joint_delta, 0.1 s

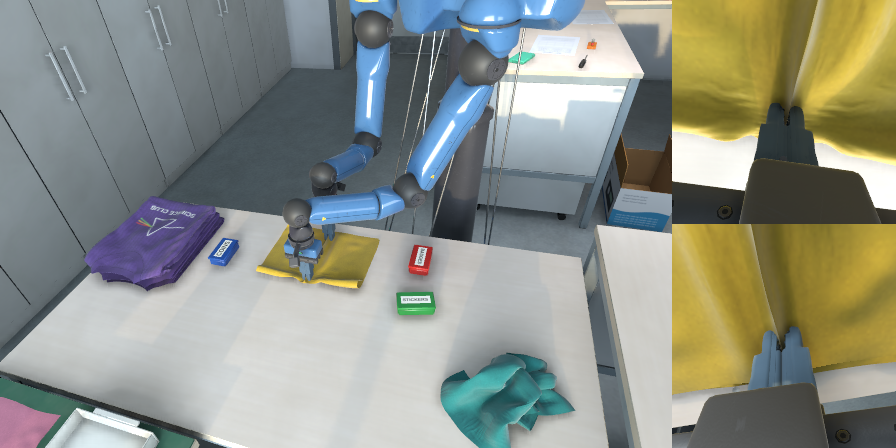R joints -31 8 101 0 -108 -6, 422 -12 815, 1 0 -100, 60 -80 0, 4. L joints -14 24 78 0 -102 -129, 563 94 814, 0 0 -100, -60 80 0, 3. Torso joints 661. Base. Camera 919 926 1713, -38 -68 -63, -84 54 -8

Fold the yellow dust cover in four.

R501499495501507499496 L500501491501506500502 B500500500
